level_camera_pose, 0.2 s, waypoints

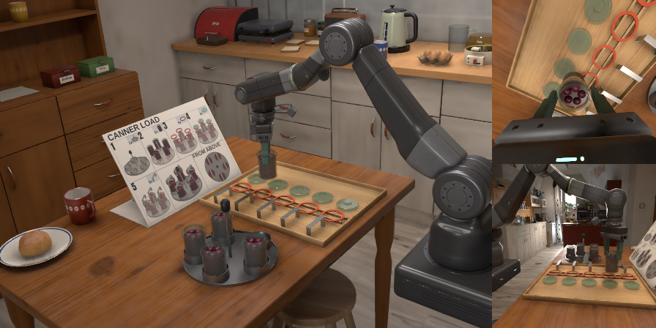R 15 649 1536, 0 100 0, -10 0 -100, 65. Base. Camera 1536, -3 40 92, 100 8 0
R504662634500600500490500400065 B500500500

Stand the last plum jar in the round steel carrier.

R500661603500600499491499400055
